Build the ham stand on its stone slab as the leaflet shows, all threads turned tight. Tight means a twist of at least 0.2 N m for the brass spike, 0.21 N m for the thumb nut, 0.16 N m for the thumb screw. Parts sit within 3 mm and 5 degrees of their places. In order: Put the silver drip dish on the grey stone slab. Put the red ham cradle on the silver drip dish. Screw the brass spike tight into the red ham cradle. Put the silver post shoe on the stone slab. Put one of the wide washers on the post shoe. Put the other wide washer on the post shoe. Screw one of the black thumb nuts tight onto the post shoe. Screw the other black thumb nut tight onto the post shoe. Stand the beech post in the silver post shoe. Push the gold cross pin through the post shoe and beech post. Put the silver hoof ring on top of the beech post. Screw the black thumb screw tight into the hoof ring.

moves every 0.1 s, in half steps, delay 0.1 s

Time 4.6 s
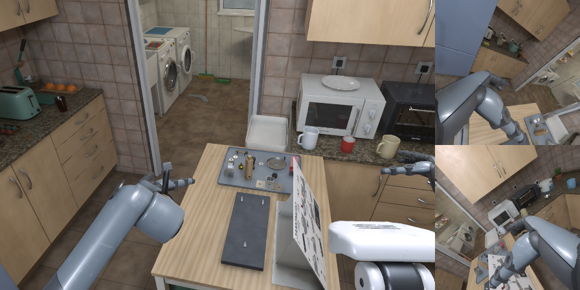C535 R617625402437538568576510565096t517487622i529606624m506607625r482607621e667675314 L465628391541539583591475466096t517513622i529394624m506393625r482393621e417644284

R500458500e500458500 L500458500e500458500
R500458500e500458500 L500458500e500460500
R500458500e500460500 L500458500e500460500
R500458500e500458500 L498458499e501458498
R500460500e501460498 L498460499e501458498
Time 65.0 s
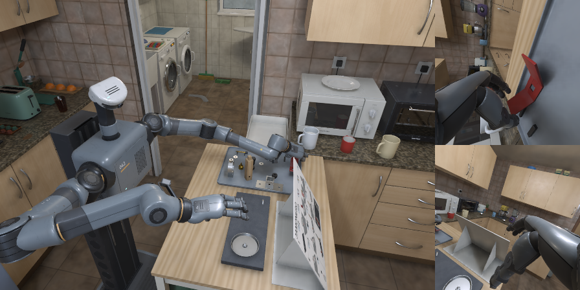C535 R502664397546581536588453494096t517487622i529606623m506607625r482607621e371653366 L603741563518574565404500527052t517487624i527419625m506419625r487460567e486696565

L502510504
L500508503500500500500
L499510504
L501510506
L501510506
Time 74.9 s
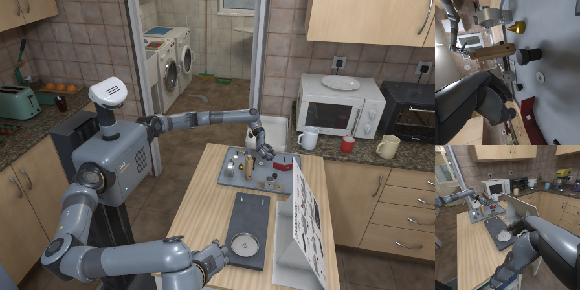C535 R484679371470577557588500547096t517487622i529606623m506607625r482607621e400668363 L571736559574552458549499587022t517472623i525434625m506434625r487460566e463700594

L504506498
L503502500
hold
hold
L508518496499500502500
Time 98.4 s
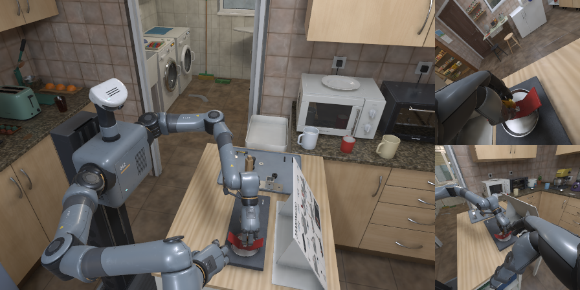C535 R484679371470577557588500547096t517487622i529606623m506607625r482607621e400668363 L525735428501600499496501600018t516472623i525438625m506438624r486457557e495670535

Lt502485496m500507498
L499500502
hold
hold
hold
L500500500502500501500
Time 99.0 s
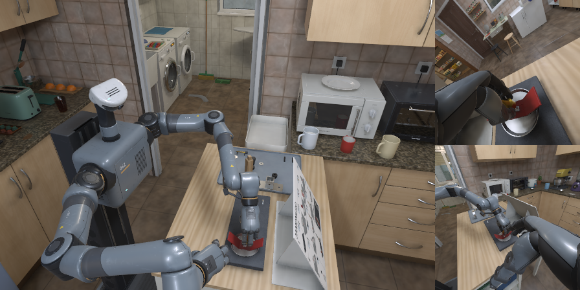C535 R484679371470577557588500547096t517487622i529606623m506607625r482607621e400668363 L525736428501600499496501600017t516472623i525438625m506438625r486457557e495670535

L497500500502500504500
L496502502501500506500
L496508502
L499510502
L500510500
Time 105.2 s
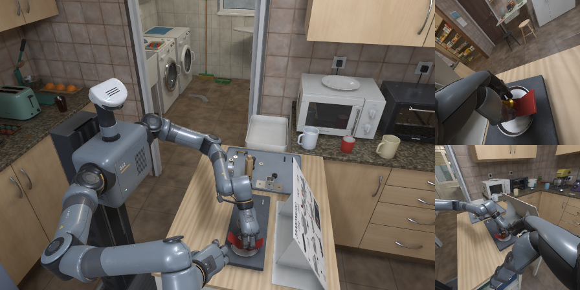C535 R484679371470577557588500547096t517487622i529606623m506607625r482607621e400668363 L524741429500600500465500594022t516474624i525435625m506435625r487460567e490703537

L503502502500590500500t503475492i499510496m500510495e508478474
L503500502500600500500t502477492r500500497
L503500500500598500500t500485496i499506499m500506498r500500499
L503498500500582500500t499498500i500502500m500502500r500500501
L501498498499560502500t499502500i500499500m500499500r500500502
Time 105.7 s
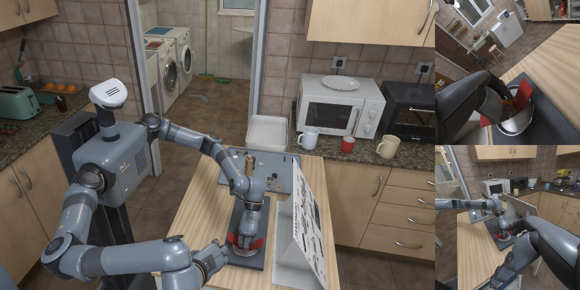C535 R484679372470577557588500547096t517487622i529606623m506607625r482607621e400668363 L524741429501600500531499595017t518470623i525437624m506436624r487460563e491698528

L501500498500530503500t499502500i500499500m500498500
L501500498502510501500t499502500i500498500m500497500
Lt499502500i500497500m500497500
hold
hold
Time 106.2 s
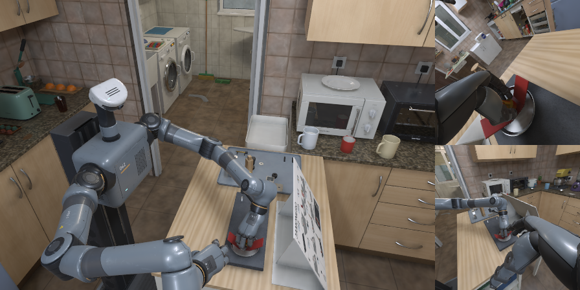C535 R484679371470577557588500547096t517487622i529606623m506607625r482607621e400668363 L524741429500600500556500583024t518474624i525435624m506433624r487460565e491694520

L499500502500460500500
L499500502500420500500
L498500503500404500500
L497500500500404500500t499496499i500502500m500502500r500500502
L497500498497404500500t499494499i500504500m500504500
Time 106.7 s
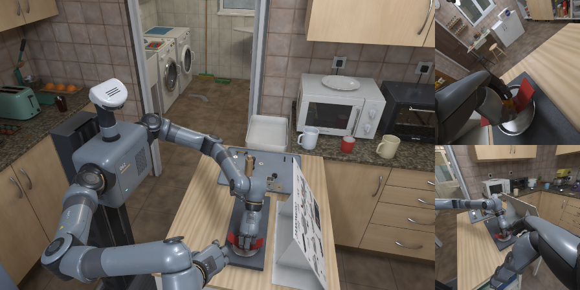C535 R484679371470577557588500547096t517487622i529606623m506607625r482607621e400668363 L524741429500600501512499599026t517475624i525433624m506432624r487460565e491698532

L498500496497418500500t500495500i500499500r500500501
L501500498500486500500t500498500i500501500m500501500
L500500500500558500500t502486496i500506498m500506497r500500498
L500500503500594500500t503473490i499513496m500511495r500500497
L502498501500602500500t503468487i499514495m500514494r500500497
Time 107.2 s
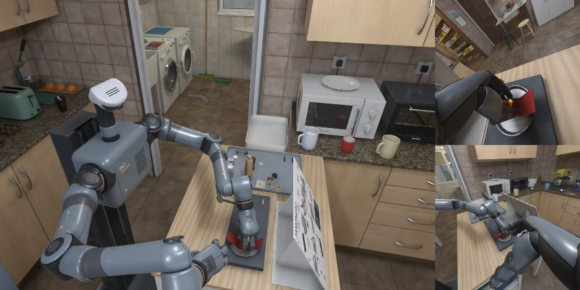C535 R484679371470577557588500547096t517487622i529606623m506607625r482607621e400668363 L524741429500600501481499598019t517471623i525436624m506435624r487460566e491700536

L503496500499600502500t501483495i499508498m500508497r500500499
L501496498499598502500t499500500i500501500m500501500r500500502
L501496498499588502500t500503500i500499500m500499500
L500498497499526502500t499503500i500498500m500498500
L498498499500454500500t499502500i500498500m500497500
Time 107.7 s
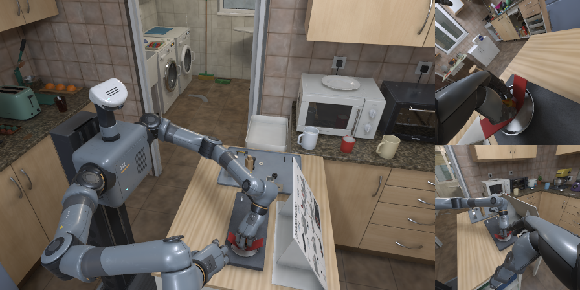C535 R484679371470577557588500547096t517487622i529606623m506607625r482607621e400668363 L524741429500600500564500576020t518471623i525435624m506434624r487460566e490692516

L498498503500414500500t499501500i500498500m500498500
L498500503500402500500
L497500498500400500500t499496500i500502500m500503500r500500501e495532567
L496500495500398500500t499495500i500499500m500504500e488540545
L498500496497402500500
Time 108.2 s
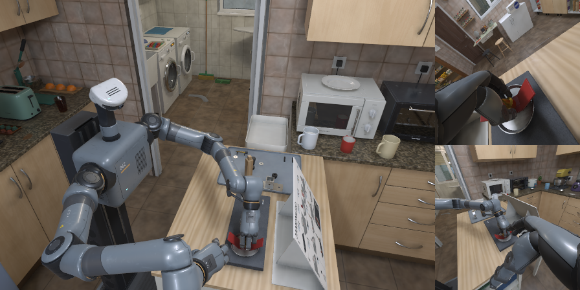C535 R484679372470577556588500547096t517487622i529606623m506607625r482607621e400668363 L524741429500600501501499600024t517473624i525433624m506433624r487460566e491699534

L500500497497466500500t501497499i500501500m500501500
L500500500500546500500t503483495i499508499m500506498r500500498
L502500501500590500500t504471489i499514496m500511495r500500497
L500498500500600500500t504468486i499515495m500514493r500500497
L500498497500602500500t502480493i499509497m500509496r500500499
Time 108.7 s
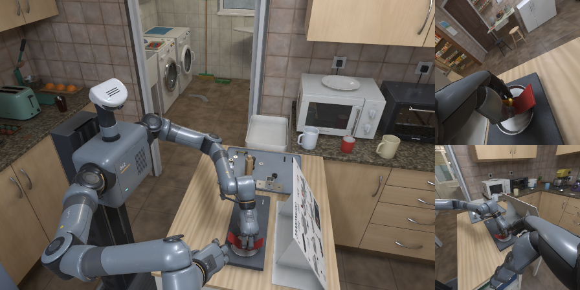C535 R484679372470577556588500547096t517487622i529606623m506607625r482607621e400668363 L524741429500600501496499600017t517469623i525436624m506436624r487460565e491700535

L500496497500600500500t500496499i500502500m500502500r500500501
L500496497500594500500t500502500i500499500m500499500r500500502
L497496498500540503500t499502500i500498500m500498500
L497498498500464503500t499502500i500498500m500497500
L499500502502418501500t499501499i500497500m500497500
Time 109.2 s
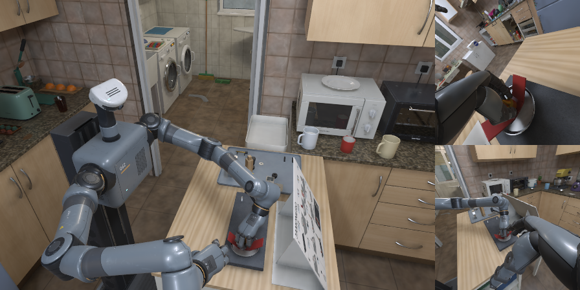C535 R484679371470577557588500547096t517487622i529606623m506607625r482607621e400668363 L524741429500600500565500576022t518473624i525435624m506435624r487460566e490693516

L498500503500404500500
L494500501500400500500t500499500i500501500m500501500r500500501e494538571
L497500498500398500500t500501501i500503501m500503501
L499500494500398500500t500502501m500504501e486538524
L501500498498452499500i500504500m500504500
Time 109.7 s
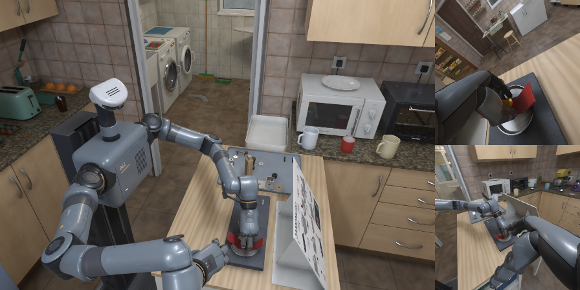C535 R484679372470577557588500547096t517487622i529606623m506607625r482607621e400668363 L524741429500600501485499599024t517474623i525433625m506433624r487460567e491702536

L499502502498532499500t500489498i500505499m500504499r500500499
L502502504500584500500t502477494i499509497m500509496r500500497
L502500504502600501500t503470489i499513495m500512494
L502498501500602500500t501480493i499510497m500509496
L501498498500598500500t500495498i500503499m500503499r500500501
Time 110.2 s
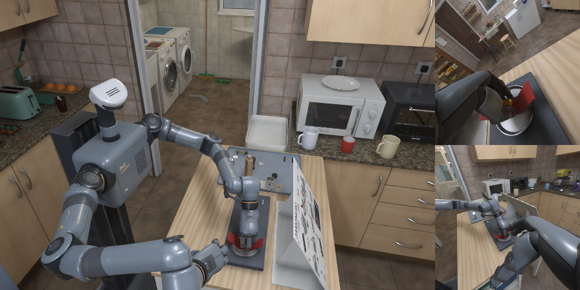C535 R484679372470577557588500547096t517487622i529606623m506607625r482607621e400668363 L524741429500600501511499599016t518469623i525437624m506436624r487459564e491700532

L501498498500594500500t499503500i500499500m500499500r500500502
L501498498499558502500t499503500i500498500m500498500
L500498500500486500500t499503500i500498500m500498500
L500498500502430501500t499502500i500497500m500497500
L498500503500404500500t500501500m500497500
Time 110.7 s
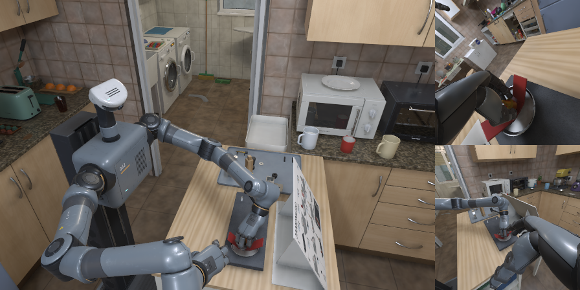C535 R484679371470577557588500547096t517487622i529606623m506607625r482607621e400668363 L524741429501600500559500581023t518474623i525435624m506434624r487460566e490694519

L496500502500398500500t499499500i500501500m500501500r500500501e495540577
L497500498499396502500t499495500i500504500m500504500e485546553
L499500494499394502500i500499500
L500500497498440499500t500496500i500499500m500499500
L500500500498524499500t501492498i500504499m500503499r500500499
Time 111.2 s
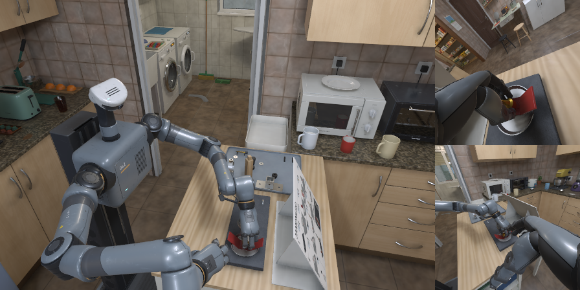C535 R484679371470577557588500547096t517487622i529606623m506607625r482607621e400668363 L524741429499600501470499595021t516472623i525435625m506435624r487460567e489705536

L500500503500584500500t503479493i499512497m500509496r500500497
L502500501500604500500t504469487i499517494m500516493
L501498498500602500500t502478492i499511496m500511495
L501496498500586500500t500495499i500502500m500502500r500500501
L498496499499564502500t500502501i500498501m500498501r500500502
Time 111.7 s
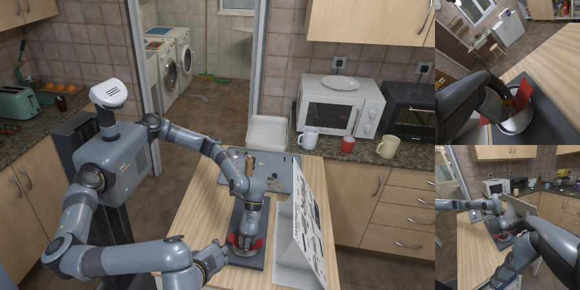C535 R484679372470577557588500547096t517487622i529606623m506607625r482607621e400668363 L524741429501600501529499596016t518469623i525437624m506436624r487460564e491699528

L498496499499534502500t499503500i500497500m500497500
L498498499500512500500t499502500i500497500m500497500
Lt499502500i500497500m500497500
Lt500501500
L500500500502490501500
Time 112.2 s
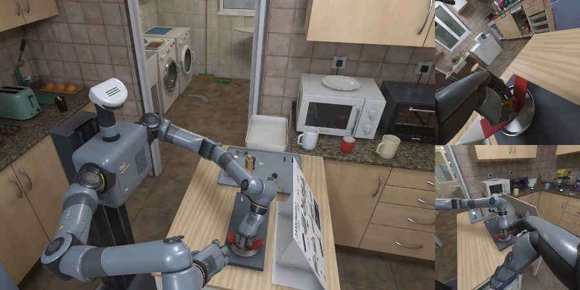C535 R484679371470577557588500547096t517487622i529606623m506607625r482607621e400668363 L524741429500600500556500583025t517474624i525433624m506432624r487460566e490696520

L500500500502456501500
L500500500500422500500
L499500502498406499500
L497500500498404499500t500496500i500503500m500503500r500500501
L497500498499404502500t500495500i500504500m500504500
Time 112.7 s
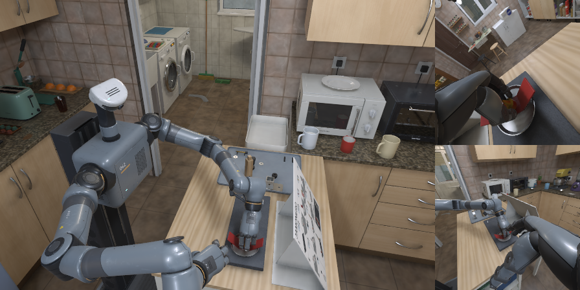C535 R484679371470577557588500547096t517487622i529606623m506607625r482607621e400668363 L524741429500600501510499599026t517474624i525432624m506431624r487460566e491700532

L498500496499422502500i500504500m500504500
L500500497500492500500t500499500i500500499m500499500
L500502500500564500500t502486496i500505498m500505498r500500498
L503500502500596500500t503475491i499510497m500510496r500500497
L502498501500602500500t503469487i499514496m500514494
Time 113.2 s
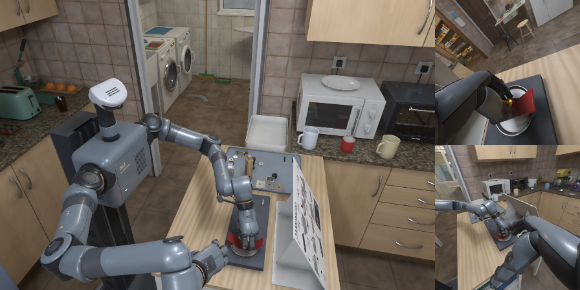C535 R484679371470577557588500547096t517487622i529606623m506607625r482607621e400668363 L524741429500600501483499598019t518471624i525436624m506434624r487459566e490702536

L501498498499602502500t501485495i499507498m500507497r500500499
L501496498499598502500t499502501i500500499m500499500r500500502
L501496498499584502500t499503501i500499500
L500496497499518502500t499503500i500498500m500498500
L497498498500448500500t500502500i500498500m500497500
